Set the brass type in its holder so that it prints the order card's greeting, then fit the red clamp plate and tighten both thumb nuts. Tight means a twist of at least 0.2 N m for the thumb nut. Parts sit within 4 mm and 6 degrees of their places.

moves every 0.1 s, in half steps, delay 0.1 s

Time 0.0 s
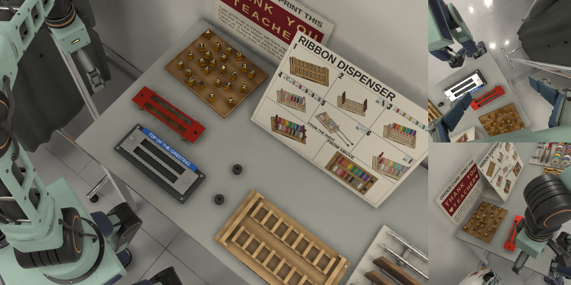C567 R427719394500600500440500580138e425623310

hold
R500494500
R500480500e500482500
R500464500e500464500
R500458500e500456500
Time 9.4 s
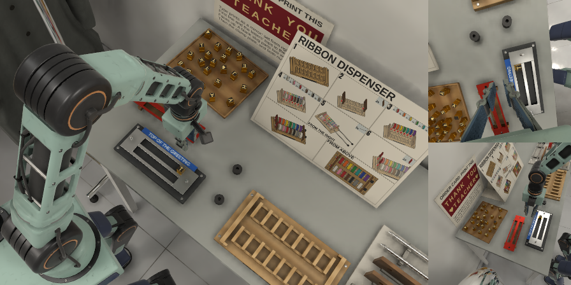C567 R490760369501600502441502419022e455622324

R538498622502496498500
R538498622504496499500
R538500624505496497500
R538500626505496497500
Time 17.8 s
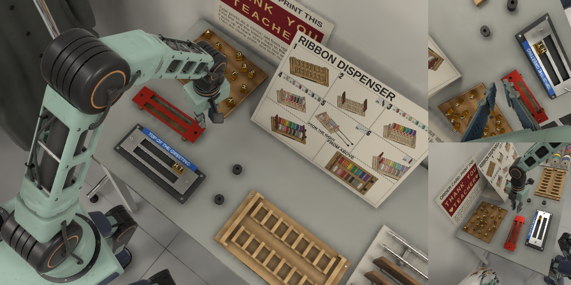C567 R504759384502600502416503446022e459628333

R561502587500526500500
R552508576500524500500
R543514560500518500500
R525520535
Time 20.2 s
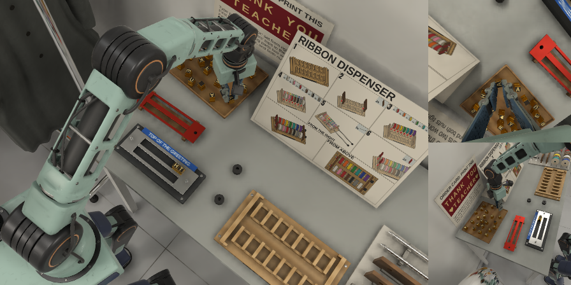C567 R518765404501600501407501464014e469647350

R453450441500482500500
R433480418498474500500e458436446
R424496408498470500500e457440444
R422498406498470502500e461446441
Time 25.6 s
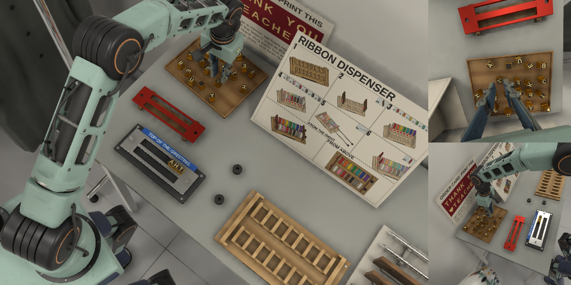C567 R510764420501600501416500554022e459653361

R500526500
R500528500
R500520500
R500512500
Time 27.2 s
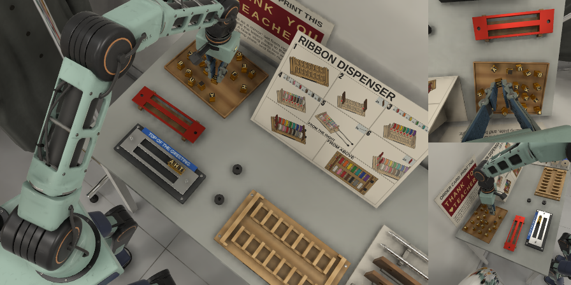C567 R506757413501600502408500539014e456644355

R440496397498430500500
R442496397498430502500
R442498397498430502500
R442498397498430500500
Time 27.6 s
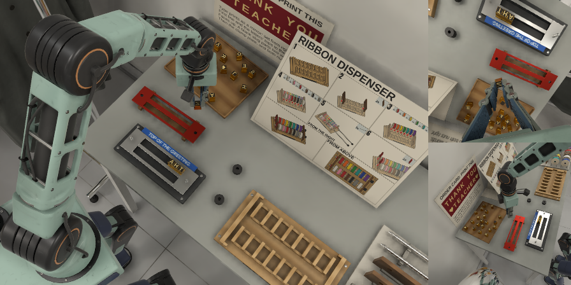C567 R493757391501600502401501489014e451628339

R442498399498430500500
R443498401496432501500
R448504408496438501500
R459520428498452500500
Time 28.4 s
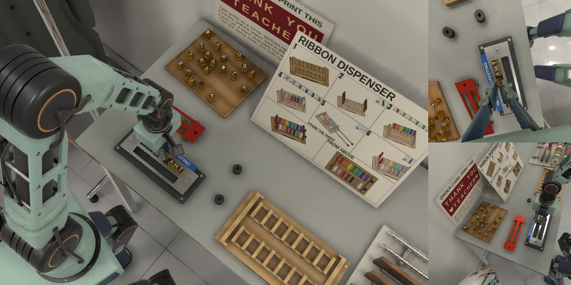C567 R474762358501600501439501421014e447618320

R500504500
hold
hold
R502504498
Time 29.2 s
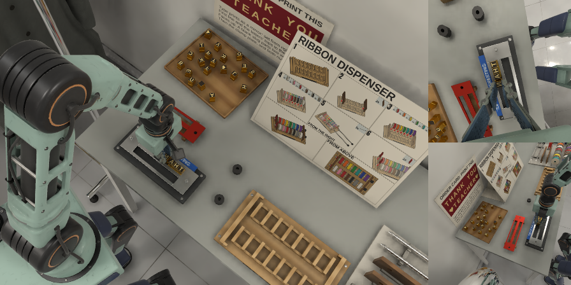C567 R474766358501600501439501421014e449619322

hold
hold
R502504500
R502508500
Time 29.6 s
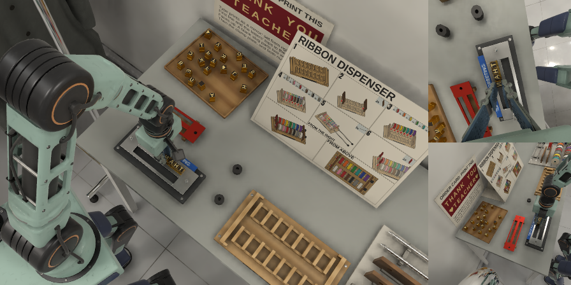C567 R474766358501600501439501421014e449619323

R502508500
R500504498500500500510
R500502498500500500508
R500500500
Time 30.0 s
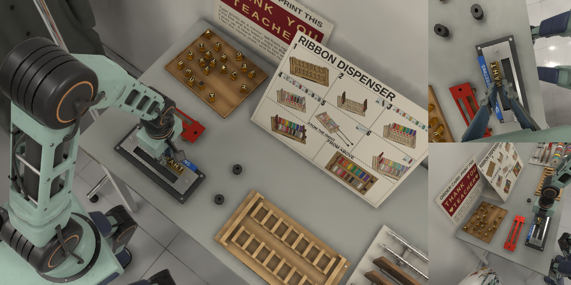C567 R475768357501600501438501421019e450620324

hold
R500496500
R500484500
R501470504
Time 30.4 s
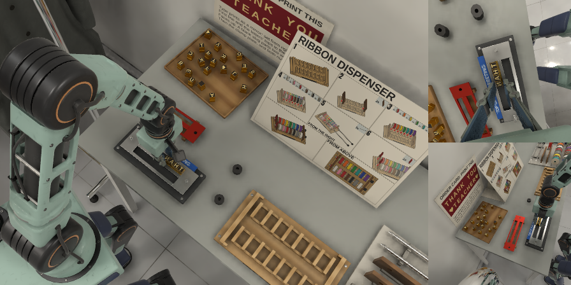C567 R475767357501600501438501421022e450620324

R514466527500508500500
R528470551500520500500
R543482582500530500500e505518541
R550494600500538500500
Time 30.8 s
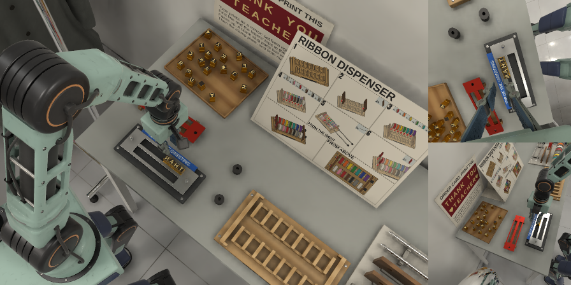C567 R479760365501600501431501428022e448619322

R555500608500540500500
R557498611502542500500
R557498609502542500500
R557498611502542500500
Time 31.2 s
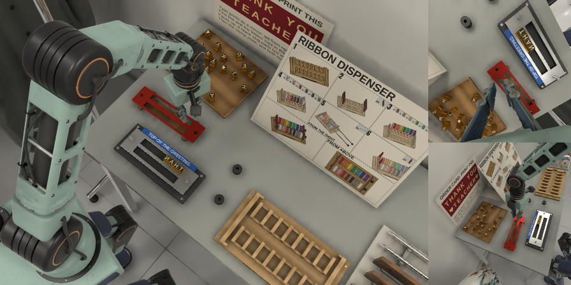C567 R491760389500600500412500452022e453627336

R559500609502540498500
R557500609502540498500
R555500607502540498500
R554500602502538498500
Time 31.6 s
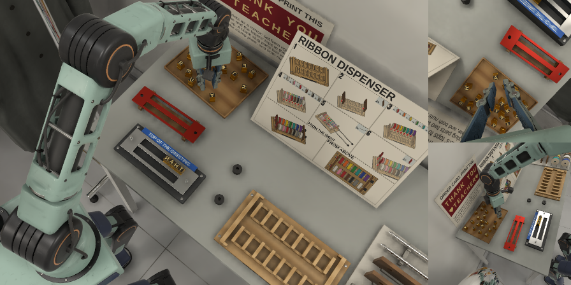C567 R504759412500600500402500482022e458641351

R546506589502534498500
R537514571502526498500
R522522540502514498500
R510522514
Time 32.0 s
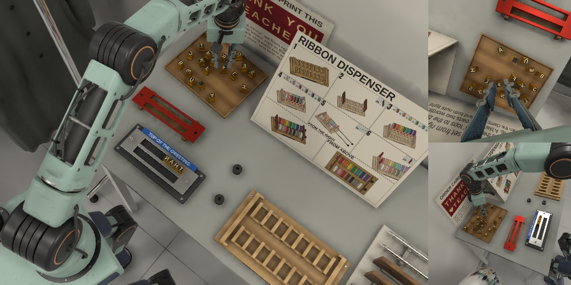C567 R513761430501600500400501504022e464659362

R502514500
hold
R500500500502500500500
hold
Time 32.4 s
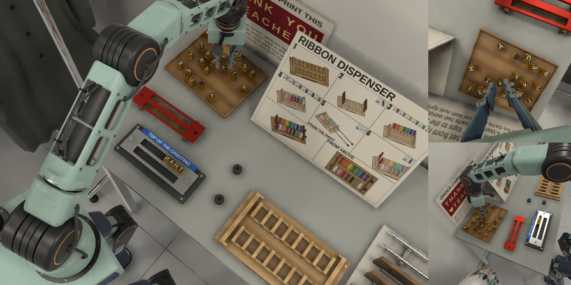C567 R514764430501600500400501505022e465662364

R500502500
R500514502e495508507
R500526502
R500528502
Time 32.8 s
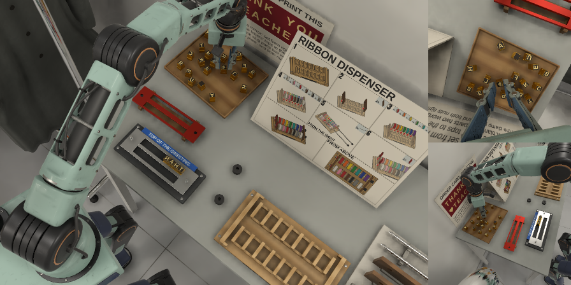C567 R514766430501600501400501505022e464663364

R500520500
R500512500
R500504500500498500486
hold
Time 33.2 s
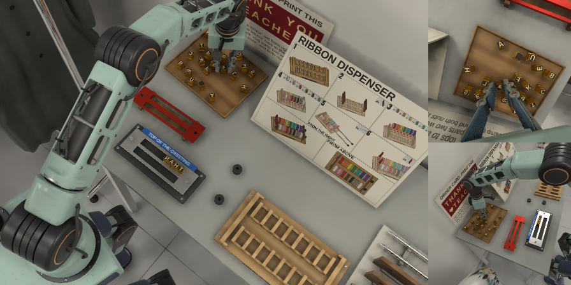C567 R514770430501600501400501505022e465665365

hold
hold
R500498500
R500484500
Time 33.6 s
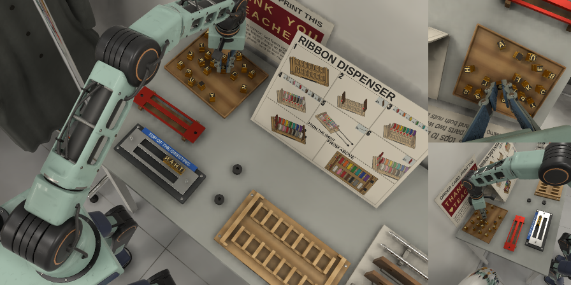C567 R514770430501600501400501504014e465665365

R498464498500502500500
R493442481500514500500
R485434459500530500500
R471454428500552500500
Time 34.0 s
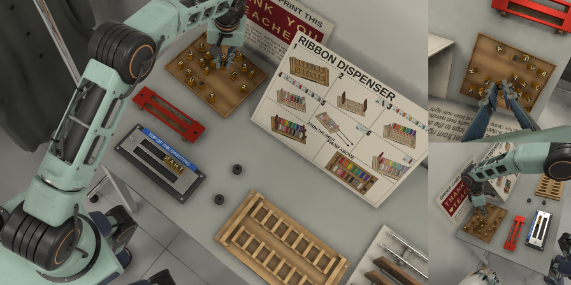C567 R513761428501600501401501512014e463660363

R462480400498572502500
R458496386498580502500
R457498381498584502500
R455498381498586502500e447440455
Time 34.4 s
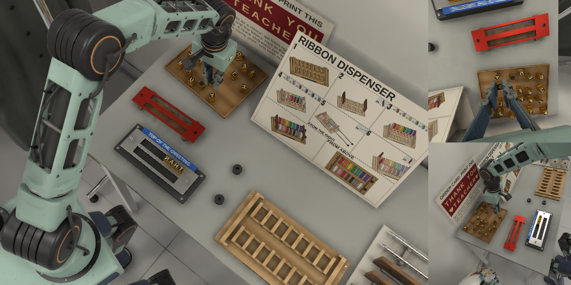C567 R504757406501600502421500561014e453641354

R455498381498586502500e447448455
R455498381498586502500e453452454
R457498383498584502500e460456451
R457500383498586502500e462460447
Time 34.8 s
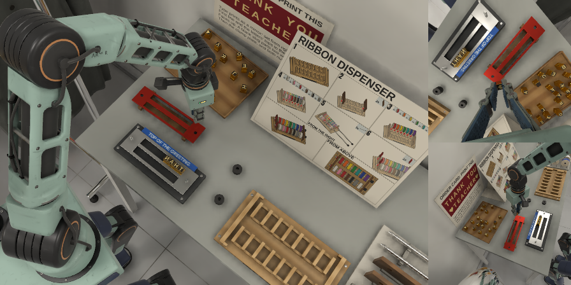C567 R494756381501600502474499596014e442628343

R457500381498586502500e464464445
R458498386498582502500e469468444
R461504392498578502500e476472447
R468518414498562502500e488486472
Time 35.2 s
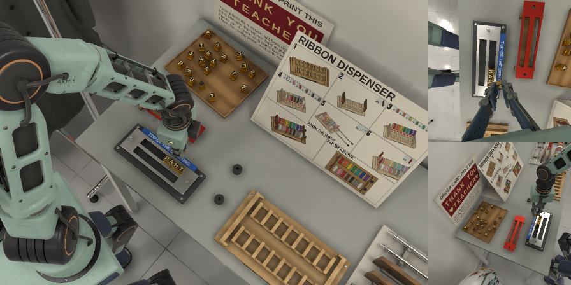C567 R484756355501600502536498593014e434620330

R478532438498546502500
R491534470498524500500
R498530489
R500516498
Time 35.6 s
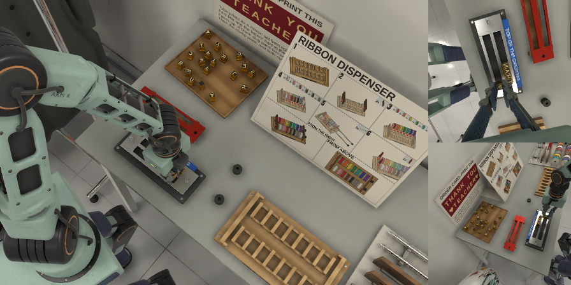C567 R480763344501600501562499579014e434618327

hold
hold
R500504500
R500510498
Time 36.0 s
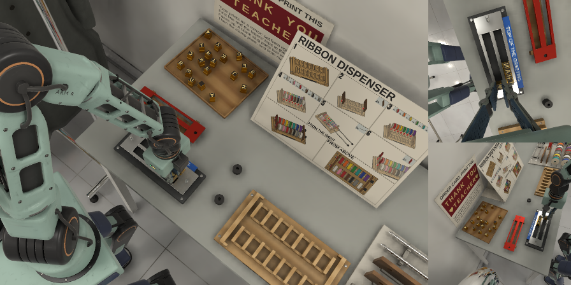C567 R480764344501600501561499579014e435619329

R502512498
R502510500
hold
hold
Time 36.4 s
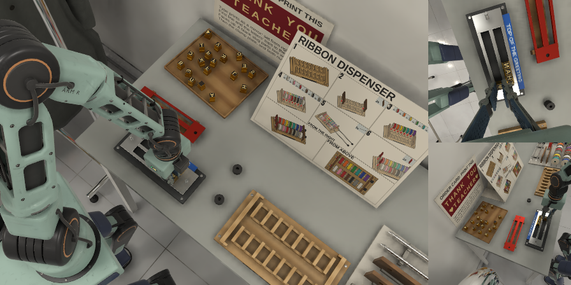C567 R480767344501600501561499579014e437620331

hold
R500504498
R500508498
R500508498
R502504500500500500510
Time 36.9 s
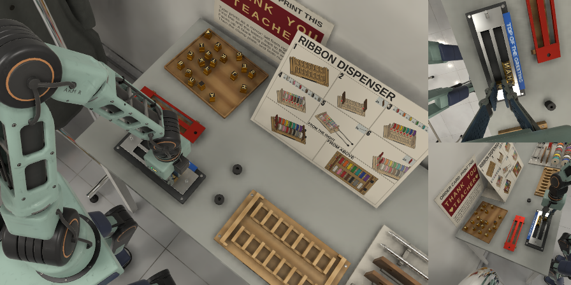C567 R480767344501600501561499579014e438621331

R502502500500500500504
R500500500
hold
hold
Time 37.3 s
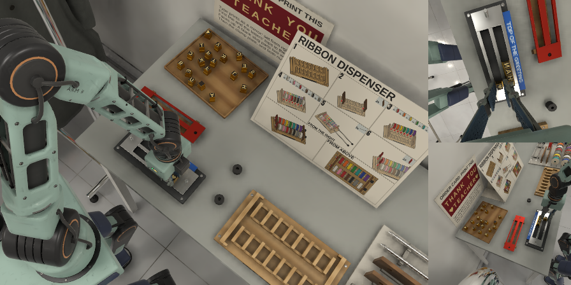C567 R480768344501600501561499579018e438621332

R500498500
R500494500
R500482500
R501470504
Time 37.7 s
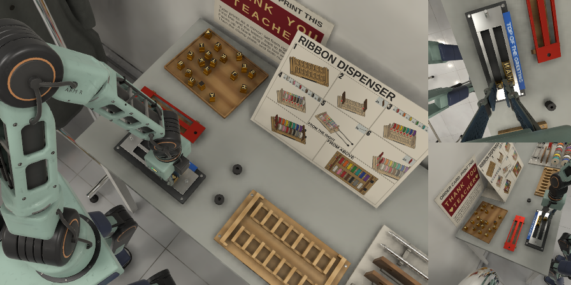C567 R480767344501600501561499579018e438621331

R504466527500494500500
R507470556500488500504
R512484587500482500500
R516494610500476500500
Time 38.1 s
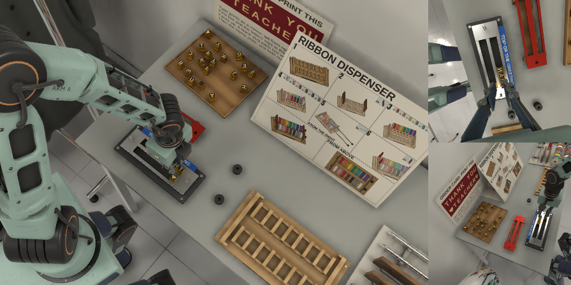C567 R481760352501600501556499583022e433619329

R516500620500474500500
R516500622500474500500
R514500620502474500500
R516500620502474500500
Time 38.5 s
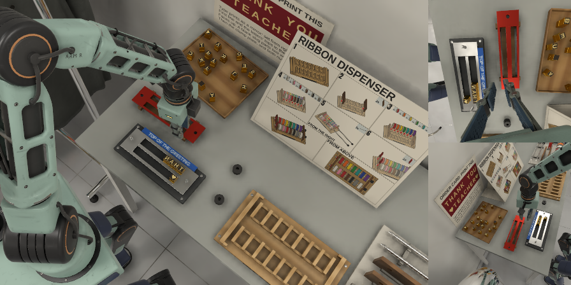C567 R485760378501600500539500592022e433626342

R517500618502474500500e507548556
R516498620502474500500e509552556
R516498622502472500500
R516500622502472498500
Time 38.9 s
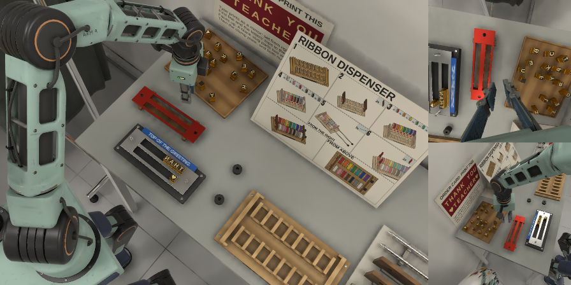C567 R489759404500600500520500598022e435637355

R517500618504474499500
R516500622504474501500
R519500619502476500500
R517502614502476500500
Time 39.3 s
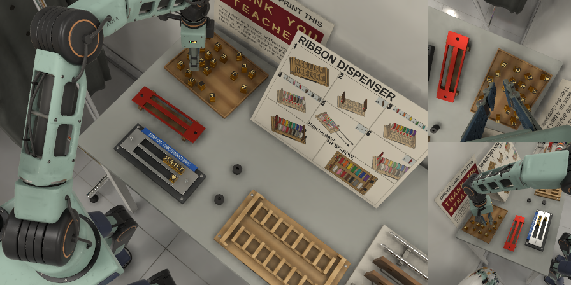C567 R493759430500600500500500600022e441652366

R514508598504480499500
R512516575504484499500
R507522544504490501500
R506524515
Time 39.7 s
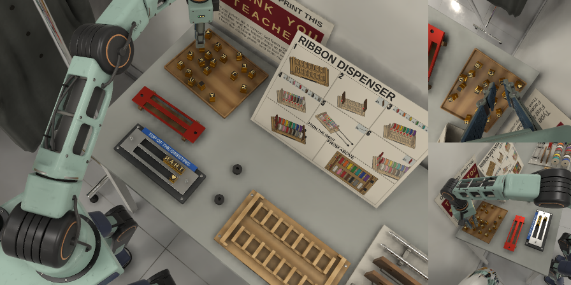C567 R495761449501600500486500599022e450673374

R502514502
hold
hold
hold
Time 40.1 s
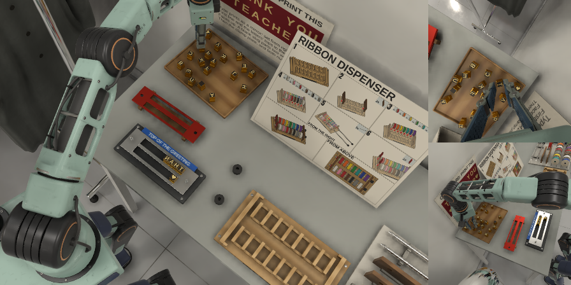C567 R496764450500600501485499599022e452677375

R500514500
R500528500
R500530500
R500520500500498500500
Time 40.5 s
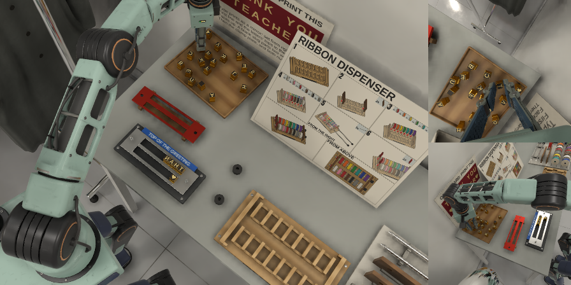C567 R496768450500600501485499599022e452678375

R500510500
R500504500500500500486
hold
hold
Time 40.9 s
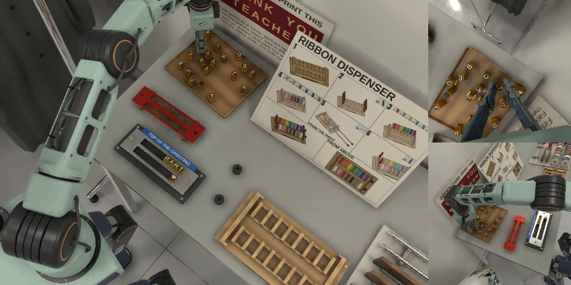C567 R495770450500600501485499599020e452679375

hold
hold
hold
R500498500
R500484500
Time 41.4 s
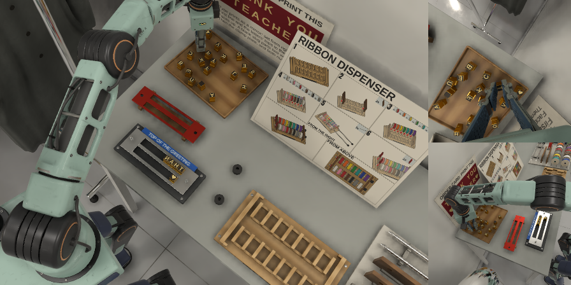C567 R495770450500600501485499599014e452679375

R500466498
R497442481500504500500
R492432460500510500500
R485450431500516500500e452402472
